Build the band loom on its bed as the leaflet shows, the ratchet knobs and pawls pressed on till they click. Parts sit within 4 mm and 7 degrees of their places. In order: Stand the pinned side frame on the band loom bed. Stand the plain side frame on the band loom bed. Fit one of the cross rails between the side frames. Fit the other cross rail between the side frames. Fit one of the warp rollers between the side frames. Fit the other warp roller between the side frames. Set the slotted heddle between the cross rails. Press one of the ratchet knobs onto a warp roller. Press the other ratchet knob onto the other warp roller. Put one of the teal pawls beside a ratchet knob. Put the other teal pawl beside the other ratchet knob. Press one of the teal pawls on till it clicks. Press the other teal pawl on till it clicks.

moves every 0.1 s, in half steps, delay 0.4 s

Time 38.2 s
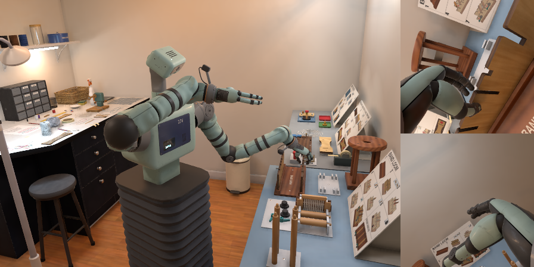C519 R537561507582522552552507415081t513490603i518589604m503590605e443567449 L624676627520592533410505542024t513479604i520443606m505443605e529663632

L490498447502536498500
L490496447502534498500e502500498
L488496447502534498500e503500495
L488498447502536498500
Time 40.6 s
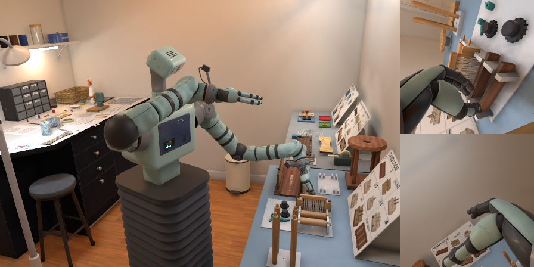C519 R537561507582522552552507415081t513490603i518589604m503590605e443567450 L616688567548586484531500595024t513479604i520443606m505443605e540659625

L496540499t500498500i500504499m500502500
L496542499t500496500i500506499m500504500
L498536498i500505500m500504500
L498520500502498500500t500496500i500504500m500504500
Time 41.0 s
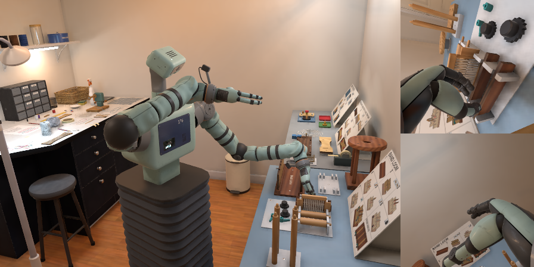C519 R537561507582522552552507415081t513490603i518589604m503590605e443567450 L616689567548586483532500595024t513479604i520443606m505443605e539659623

Li500504500m500504500
Lt499497500i500505500m500504500
Lt499497500m500504500
Lt500496500i500504500m500505500
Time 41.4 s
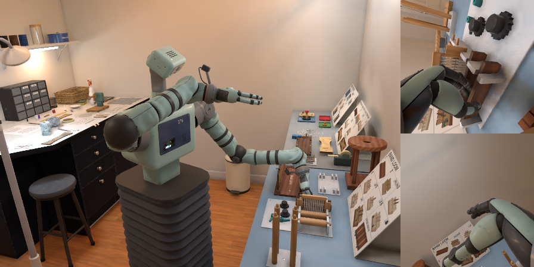C519 R537561507582522552552507415081t513490603i518589604m503590605e443567450 L616699566547587484532500595016t513476604i520448605m505447605e538660621

Lt500496500i499500500m500505500
Lt500499500i500501500m500501500
Lt501493498i499504498m500503498
Lt502486495i498508497m499506496
